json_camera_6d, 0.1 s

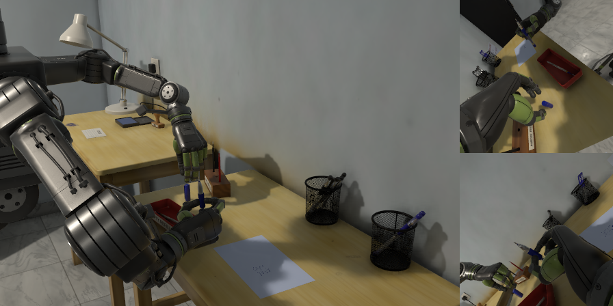R -58 104 1074, -1 -41 91, 99 -14 -5, 2, tips 18 33 107, 19 55 108, 6 45 63, -10 43 56, -22 42 51. L -117 57 1321, 1 95 32, -44 -28 85, 34, tips 15 -22 124, 24 -71 125, 6 -71 125, -10 -40 66, -21 -39 59. Base. Camera 564, -2 -94 -33
{"right": {"position": [-0.058, 0.104, 1.074], "rotation": [-0.154, -0.900, -0.408, 0.988, -0.144, -0.054], "gripper": 0.002, "thumb": [0.018, 0.033, 0.107], "index": [0.019, 0.055, 0.108], "middle": [0.006, 0.045, 0.063], "ring": [-0.010, 0.043, 0.056], "little": [-0.022, 0.042, 0.051]}, "left": {"position": [-0.117, 0.057, 1.321], "rotation": [-0.896, 0.156, -0.416, -0.445, -0.284, 0.850], "gripper": 0.034, "thumb": [0.015, -0.022, 0.124], "index": [0.024, -0.071, 0.125], "middle": [0.006, -0.071, 0.125], "ring": [-0.010, -0.040, 0.066], "little": [-0.021, -0.039, 0.059]}, "base": [0.000, 0.000, 0.000]}

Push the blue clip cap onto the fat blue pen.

{"right": {"position": [-0.063, 0.107, 1.078], "rotation": [-0.033, -0.873, -0.487, 0.999, -0.023, -0.027], "gripper": 0.000, "thumb": [0.019, 0.040, 0.104], "index": [0.020, 0.046, 0.102], "middle": [0.006, 0.045, 0.063], "ring": [-0.010, 0.043, 0.056], "little": [-0.021, 0.042, 0.051]}, "left": {"position": [-0.117, 0.058, 1.322], "rotation": [-0.895, 0.156, -0.417, -0.445, -0.284, 0.849], "gripper": 0.034, "thumb": [0.015, -0.022, 0.124], "index": [0.024, -0.072, 0.125], "middle": [0.006, -0.071, 0.125], "ring": [-0.010, -0.040, 0.066], "little": [-0.020, -0.039, 0.059]}, "base": [0.000, 0.000, 0.000]}
